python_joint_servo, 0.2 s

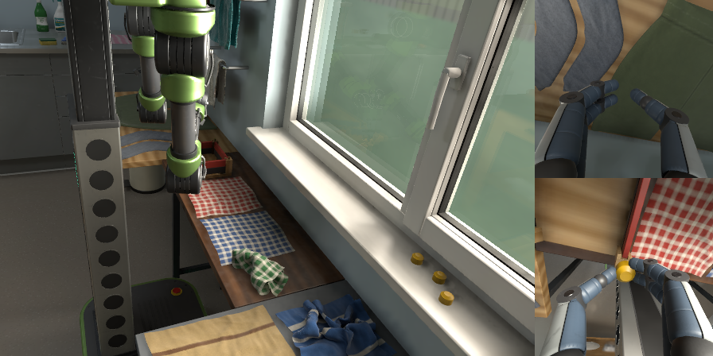R joints -69 3 114 22 -89 145, 197 188 115, 3 -7 -100, 34 -94 7, 17, tips 0 -17 144, 12 15 145, -12 18 146. L joints 75 13 111 -16 -87 -160, 178 704 171, 0 0 -100, -17 98 0, 16, tips 0 17 146, 12 -15 146, -12 -15 146. Torso joints 629. Base. Camera -176 -1207 822, 41 78 -48, 91 -41 10
right.servo_j([-1.211, 0.057, 1.995, 0.387, -1.548, 2.529])
right.gripper.move(0.017)
right.move_thumb(0.000, -0.017, 0.144)
right.move_index(0.012, 0.015, 0.145)
right.move_middle(-0.012, 0.018, 0.146)
left.servo_j([1.311, 0.231, 1.937, -0.273, -1.522, -2.788])
left.gripper.move(0.016)
left.move_thumb(0.000, 0.017, 0.146)
left.move_index(0.012, -0.015, 0.146)
left.move_middle(-0.012, -0.015, 0.146)
torso.move(0.629)
base.move(0.000, 0.000, 0.000)

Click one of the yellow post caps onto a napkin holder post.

right.servo_j([-1.209, 0.055, 1.995, 0.388, -1.545, 2.527])
right.gripper.move(0.002)
right.move_thumb(0.000, 0.001, 0.137)
right.move_index(0.012, 0.004, 0.141)
right.move_middle(-0.012, -0.005, 0.136)
left.move_thumb(0.000, 0.017, 0.145)
left.move_index(0.012, -0.016, 0.147)
left.move_middle(-0.012, -0.016, 0.147)
